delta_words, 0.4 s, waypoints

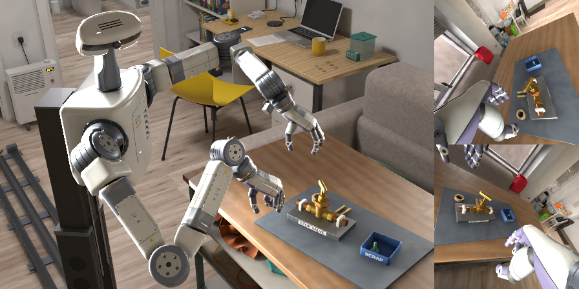R 97 966 1330, 0 100 0, 100 0 3, 28, tips 15 17 124, 15 76 126, 6 43 74, -10 40 66, -22 39 59. L 222 923 1576, 1 100 0, -95 1 32, 56, tips 16 -11 124, 21 -82 125, 4 -82 125, -12 -82 122, -28 -85 109. Base. Camera 1148, -2 49 87, 100 4 0

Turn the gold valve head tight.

R right 1 near 1 close 1t500500501m500500500r500500500l501500500 L left 6 up 4 away 9 ccw 1 open 1t500500500i500500500m500500500r500500500l500500499 B500500500
